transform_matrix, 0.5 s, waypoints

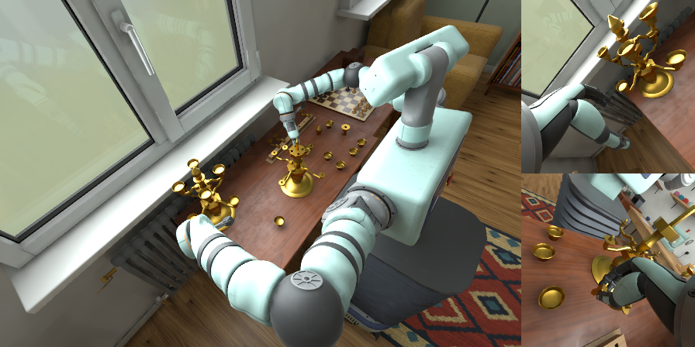R 486 -103 101, -7 -9 -99, -72 69 -1, 7, tips 13 30 104, 20 50 105, 5 49 105. L 414 475 254, -1 -1 -100, -100 0 1, 70, tips 12 2 105, 20 -80 105, 5 -80 105. Base. Camera 37 536 909, 46 -41 -79, -76 -64 -11
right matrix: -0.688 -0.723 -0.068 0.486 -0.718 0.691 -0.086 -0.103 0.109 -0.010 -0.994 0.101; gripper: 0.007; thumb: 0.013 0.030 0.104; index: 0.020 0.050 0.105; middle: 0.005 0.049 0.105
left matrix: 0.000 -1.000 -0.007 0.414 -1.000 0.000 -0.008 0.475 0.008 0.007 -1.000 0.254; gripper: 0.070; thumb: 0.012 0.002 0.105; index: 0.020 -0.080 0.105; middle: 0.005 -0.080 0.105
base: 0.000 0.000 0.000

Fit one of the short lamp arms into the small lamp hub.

right matrix: -0.704 -0.710 -0.026 0.470 -0.710 0.704 0.000 -0.042 0.018 0.019 -1.000 0.213; gripper: 0.000; thumb: 0.015 0.050 0.096; index: 0.018 0.039 0.102; middle: 0.004 0.040 0.100
left matrix: 0.000 -1.000 -0.007 0.414 -1.000 0.000 -0.007 0.475 0.007 0.007 -1.000 0.254; gripper: 0.071; thumb: 0.013 0.003 0.105; index: 0.020 -0.081 0.105; middle: 0.005 -0.081 0.105
